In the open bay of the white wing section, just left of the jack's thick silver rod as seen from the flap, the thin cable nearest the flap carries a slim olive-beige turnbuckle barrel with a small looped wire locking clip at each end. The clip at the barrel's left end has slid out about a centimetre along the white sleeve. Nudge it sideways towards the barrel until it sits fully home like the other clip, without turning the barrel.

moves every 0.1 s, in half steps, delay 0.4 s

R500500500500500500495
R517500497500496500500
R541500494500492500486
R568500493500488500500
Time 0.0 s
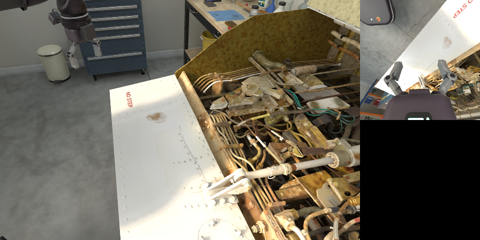C542 R434577396500600500550500587070e416528378

R588500490500484500485
R599500488500480500500
R601500489500480500486
R601500489500480500500
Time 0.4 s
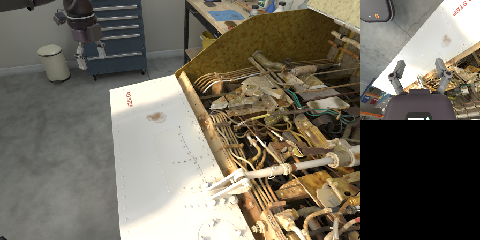C542 R440577395500600500546500589057e420528378

R601500489500480500486
R599500488501480499500
R599500488501480499486
R601500486499480499500
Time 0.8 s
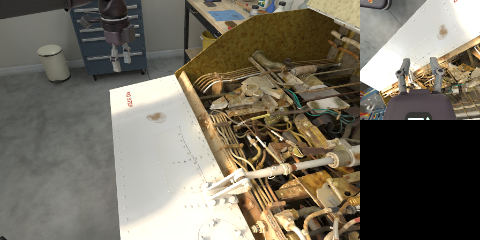C542 R461577393500600500533500594038e439528377

R601500489499480499486
R601500489500482500500
R599500488500482500486
R599500488500480500500
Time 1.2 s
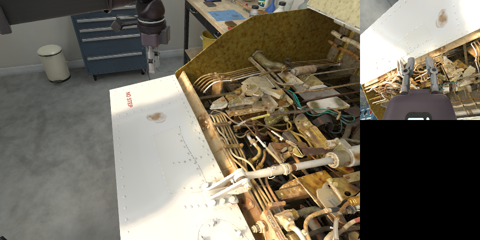C542 R483577390500600500518500598019e460528376

R598500489500480500500
R599500488501480499500
R599500488500480497500
R601500486499480499500
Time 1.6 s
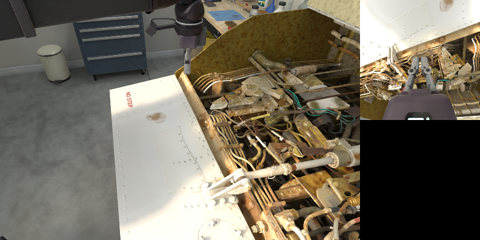C542 R505577388500600500503500600000e482528375

R601500489500480500500
R601500489500482500500
R599500488500482500500
R598500489500480500500
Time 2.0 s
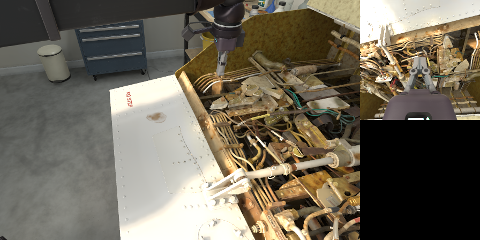C542 R527577385500600500488500599000e503528373

R599500488501480499500
R586500489501484499500
R565500493499488499500
R538498496499492499500
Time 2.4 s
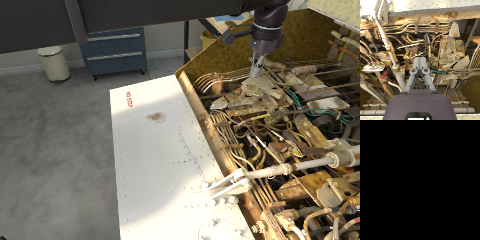C542 R549577383499600500474500596000e524528372

R514498497
hold
hold
hold
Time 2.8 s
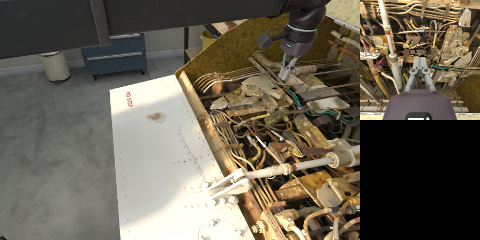C542 R566577381500600500463500593000e543528370

R501502501
R500510500e501510501
R500522500e500522500
R500532500e500532500
R500542500e500538500
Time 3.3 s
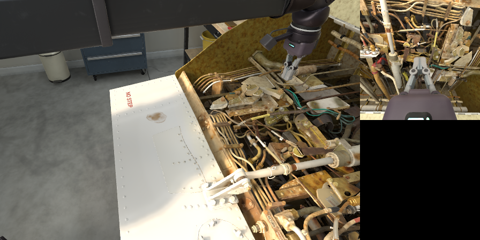C542 R567577381500600500462500593000e544528370

R500550500e500544500
R500558500e500544500
R500558500e500544500
R500556500e500544500
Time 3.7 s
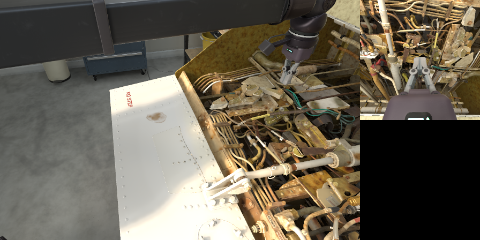C542 R567581381500600500462500593000e544532370

R500558500e500544500
R500556500e500544500
R500556500e500544500
R500556500e500544500
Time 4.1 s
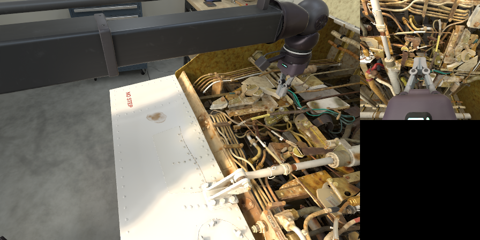C542 R567591381500600500462500593000e544542370

R500558500e500544500
R500556500e500544500
R500556500e500544500
R500556500e500544500
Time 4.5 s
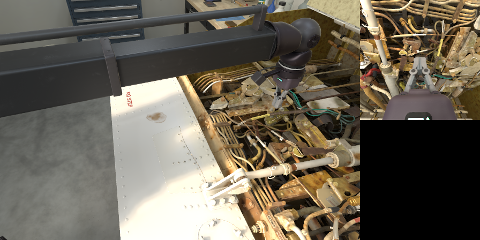C542 R567601381500600500462500593000e544552370

R500556500e500544500
R500556500e500544500
R500558500e500544500
R500556500e500544500
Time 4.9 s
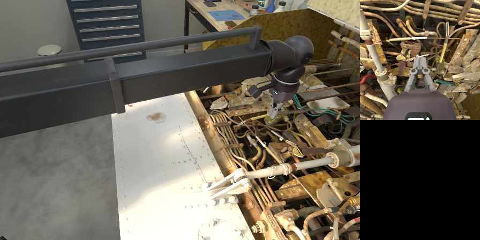C542 R567611381500600500462500593000e544562370

R500552500e501544499
R500544500e501544499
R500530500e501530499
R500514500e501514499
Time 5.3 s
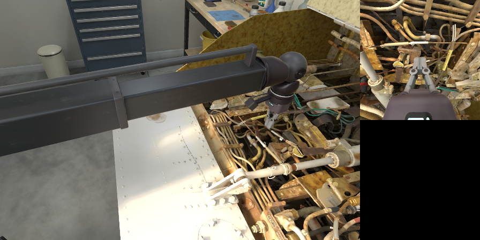C542 R567621381500600500462500593000e544572370

hold
hold
hold
hold
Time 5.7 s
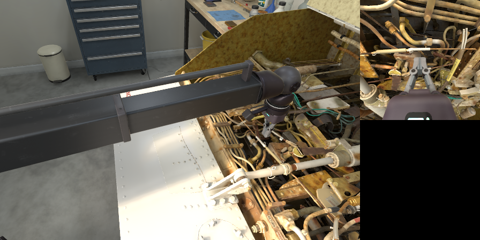C542 R567630381500600500462500593000e544581370

R489498497
R480500497
R484500498
R494500500
hold
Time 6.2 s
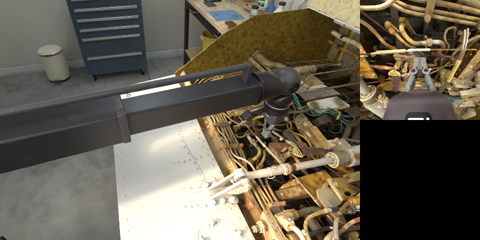C542 R567630381500600500462500593000e544581370

hold
hold
R500506500e501506499
R500516500e501516499
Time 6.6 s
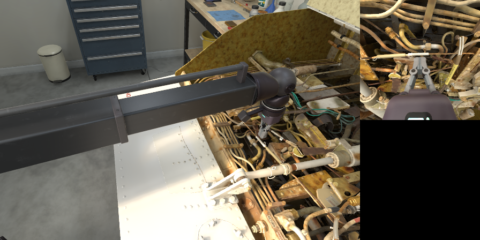C542 R564630381500600500462500593000e541582370

R500520500e501520499
hold
hold
hold
R503500494
